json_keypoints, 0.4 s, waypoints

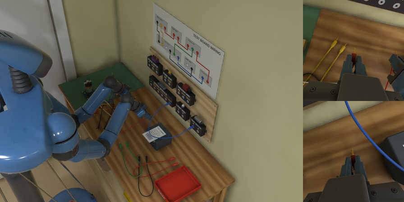R 655 72 66, 57 -9 -82, -17 -99 -1, 10. L 620 216 126, 57 2 -82, 3 -100 0, 10. Base. Camera -56 -1070 1437, 40 62 -68, 84 -54 0
{"right": {"points": [587.1, 82.7, 164.0, 658.0, 86.6, 66.0, 652.8, 56.5, 65.9]}, "left": {"points": [551.5, 214.2, 223.8, 620.9, 201.0, 125.6, 620.1, 231.5, 125.6]}, "base": [0.0, 0.0, 0.000]}

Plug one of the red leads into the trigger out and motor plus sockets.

{"right": {"points": [587.4, 82.9, 254.2, 657.1, 81.5, 156.0, 653.6, 61.6, 155.9]}, "left": {"points": [551.7, 213.5, 243.9, 620.9, 206.1, 145.6, 620.1, 226.3, 145.6]}, "base": [0.0, 0.7, 0.001]}
